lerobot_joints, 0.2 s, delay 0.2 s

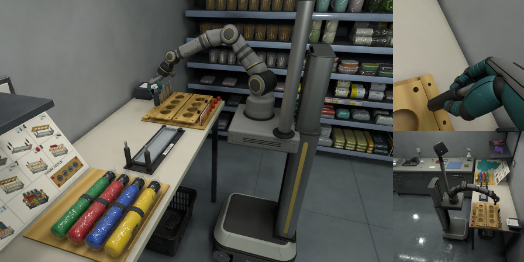R joints 32 40 34 85 1 30 -39, 608 -1 982, 0 -1 -100, 88 47 0, 15, tips 12 26 104, 18 54 105, 4 52 105. Torso joints 580. Base. Camera -8 1180 1524, 27 -82 -51, -95 -30 -2
{"j1.pos": 31.8, "j2.pos": 39.9, "j3.pos": 34.2, "j4.pos": 84.6, "j5.pos": 1.0, "j6.pos": 30.2, "j7.pos": -39.1, "grip.pos": 19, "thumb_x.pos": 12.2, "thumb_y.pos": 25.5, "thumb_z.pos": 104.0, "index_x.pos": 18.3, "index_y.pos": 53.8, "index_z.pos": 105.2, "middle_x.pos": 3.8, "middle_y.pos": 52.3, "middle_z.pos": 104.9, "t1.pos": 579.8, "forward.pos": 0.0, "left.pos": 0.0, "turn_left.pos": 0.0}

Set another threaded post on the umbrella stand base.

{"j1.pos": 38.8, "j2.pos": 45.7, "j3.pos": 48.7, "j4.pos": 84.2, "j5.pos": 0.7, "j6.pos": 43.3, "j7.pos": -64.7, "grip.pos": 0, "thumb_x.pos": 15.2, "thumb_y.pos": 51.5, "thumb_z.pos": 93.0, "index_x.pos": 17.3, "index_y.pos": 35.8, "index_z.pos": 98.2, "middle_x.pos": 4.3, "middle_y.pos": 44.2, "middle_z.pos": 101.0, "t1.pos": 579.8, "forward.pos": 0.0, "left.pos": -0.1, "turn_left.pos": 0.0}
